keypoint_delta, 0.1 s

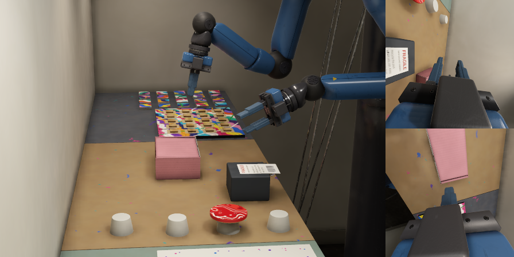R -4 488 1981, -19 97 -15, -98 -20 -6, 0. L 147 496 1660, -87 36 -34, -39 -92 0, 35. Base. Camera 717, 0 30 96, 100 0 0

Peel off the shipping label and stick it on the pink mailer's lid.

R507497504499500499499500499 L507498503499497501499498500 B456482514
